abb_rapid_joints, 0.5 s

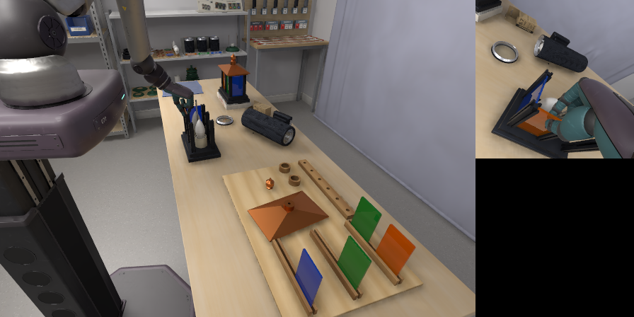R joints -72 63 13 96 90 -47 -34, 240 475 146, 5 1 -100, 98 18 5, 0, tips 15 39 125, 16 55 126, 7 45 65, -10 41 58, -22 41 53. Torso joints 842. Base. Camera 367 -487 578, 7 82 -56, 100 -8 1
MoveAbsJ [-72.3,62.9,12.5,96.1,90.2,-47.1,-33.9], vmax, fine, tool0;
g_MoveTo 0.0;
Set_thumb [15.0,38.9,125.0];
Set_index [16.4,55.4,125.7];
Set_middle [6.5,44.9,64.6];
Set_ring [-10.3,41.4,57.8];
Set_little [-21.7,40.8,52.8];
Set_torso [842.1];
Set_base [0.0,0.0,0.0];

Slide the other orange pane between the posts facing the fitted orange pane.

MoveAbsJ [-72.2,62.8,12.5,96.2,90.3,-47.1,-34.0], vmax, fine, tool0;
g_MoveTo 6.7;
Set_thumb [14.9,30.6,125.0];
Set_index [15.3,62.2,125.6];
Set_middle [6.6,43.1,69.8];
Set_ring [-10.3,41.3,62.9];
Set_little [-20.8,38.8,56.0];
Set_base [-0.1,0.0,0.0];
